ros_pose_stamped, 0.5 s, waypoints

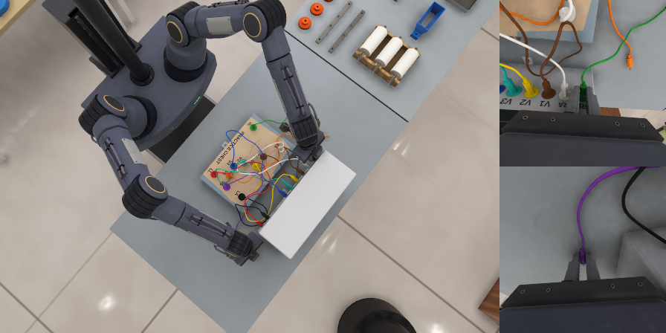R 700 -243 875, 34 -2 -94, 8 100 1, 11. L 644 149 970, 34 0 -94, 1 100 0, 11. Base. Camera 617 -150 2131, -10 11 -99, 78 63 -1
right_pose: {position: {x: 0.6999, y: -0.2434, z: 0.8754}, orientation: {x: 0.038, y: 0.984, z: -0.004, w: 0.172}}
right_gripper: {position: 0.0109}
left_pose: {position: {x: 0.6442, y: 0.1493, z: 0.9702}, orientation: {x: 0.004, y: 0.985, z: 0.001, w: 0.174}}
left_gripper: {position: 0.0109}
base: {forward: 0.0000, left: 0.0000, turn_left: 0.000}

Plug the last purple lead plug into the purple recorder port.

right_pose: {position: {x: 0.6912, y: -0.2415, z: 0.9037}, orientation: {x: 0.038, y: 0.984, z: -0.004, w: 0.172}}
right_gripper: {position: 0.0000}
left_pose: {position: {x: 0.6441, y: 0.1494, z: 0.9703}, orientation: {x: 0.004, y: 0.985, z: 0.001, w: 0.173}}
left_gripper: {position: 0.0219}
base: {forward: -0.0003, left: 0.0000, turn_left: 0.000}
